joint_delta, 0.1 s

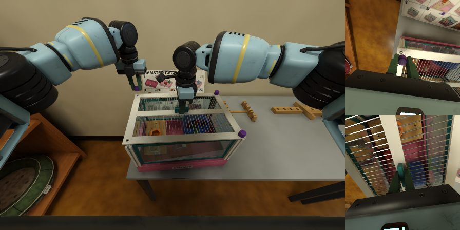R joints 127 14 -101 80 107 -84 -31, 533 -37 1030, -1 4 -100, 100 8 -1, 12. L joints 123 15 -94 49 98 -96 34, 646 167 1066, 0 0 -100, 0 -100 0, 22. Torso joints 441. Base. Head 0 45. Camera 176 0 1355, 71 0 -71, 0 -100 0

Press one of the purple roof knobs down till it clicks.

R502491494495493494499488 L500500500499500500499478 B500500500 E499500
